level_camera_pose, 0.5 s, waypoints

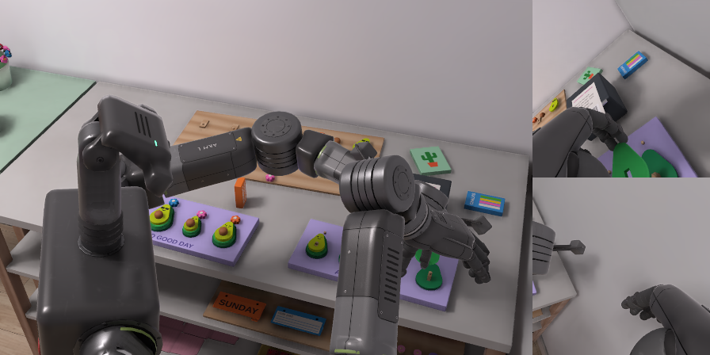R 214 707 642, 0 100 0, 98 0 21, 96, tips 15 -12 123, 21 106 124, 4 106 125, -13 107 122, -28 104 102. L 289 937 911, 0 100 0, -38 0 -92, 58, tips 15 -10 125, 24 -83 125, 6 -83 125, -10 -43 56, -22 -42 51. Base. Camera 1034, -2 63 77, 100 3 0
R554677410500600500598500521096t500500500i500500500m500500500r500500500l500500500 L572734478500600500462500408058t500500500i500500500m500500500r500500500l500500500 B500500500

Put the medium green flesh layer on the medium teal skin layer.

R554677411 L574739477500600500462500408043t501485499i499507500m500507499
